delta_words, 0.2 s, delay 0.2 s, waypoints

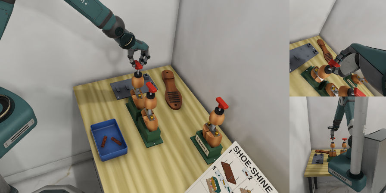R -7 618 843, -2 100 3, 84 0 54, 15, tips 15 30 124, 21 61 125, 4 60 125. Base. Camera 1687, 3 69 72, 100 -4 0

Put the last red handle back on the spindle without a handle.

R down 8 away 1 tipaway 0 close 14t501512496i499492497m500495498 B500500500
